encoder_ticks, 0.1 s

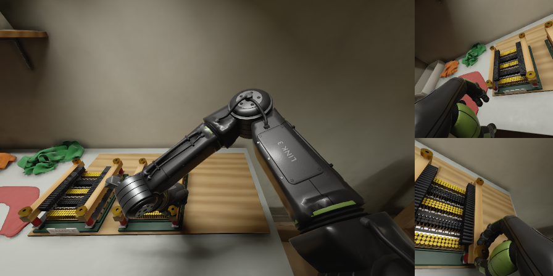R joints 107 17 -115 115 77 -97 149, 425 -96 124, 0 1 -100, 60 -80 0, 20, tips 14 28 124, 23 61 124, 6 66 125, -10 43 56, -22 42 51. L joints 108 71 -90 118 75 -76 49, 469 299 260, 1 -1 -100, -100 0 -1, 40, tips 15 -19 124, 24 -74 125, 6 -74 125, -10 -40 66, -21 -40 59. Torso joints 447. Base. Camera 102 -42 587, 73 -42 -54, -50 -87 0
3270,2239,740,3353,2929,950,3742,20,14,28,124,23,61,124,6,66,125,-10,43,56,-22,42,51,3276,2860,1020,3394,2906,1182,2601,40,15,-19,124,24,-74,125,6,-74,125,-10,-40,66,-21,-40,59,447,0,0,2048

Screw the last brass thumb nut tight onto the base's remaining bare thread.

3263,2231,747,3334,2964,924,3787,5,23,50,116,22,54,122,5,50,119,-10,42,56,-21,41,51,3277,2860,1020,3398,2905,1180,2605,40,15,-19,124,24,-74,125,6,-74,125,-10,-40,66,-21,-40,59,447,0,0,2048
